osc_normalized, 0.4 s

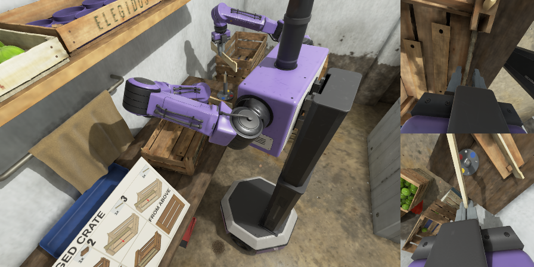R 508 -348 1081, -1 0 -100, 53 85 0, 6. L 350 74 923, -1 0 -100, -95 -31 0, 28. Base. Camera -93 597 1628, 45 -50 -74, -80 -59 -10

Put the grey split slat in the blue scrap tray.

[0.000, 0.000, 0.000, 0.000, 0.000, 0.000, 1.00, -0.002, 0.000, -0.186, 0.000, 0.000, 0.000, 0.40, 0.000, 0.000, 0.000]
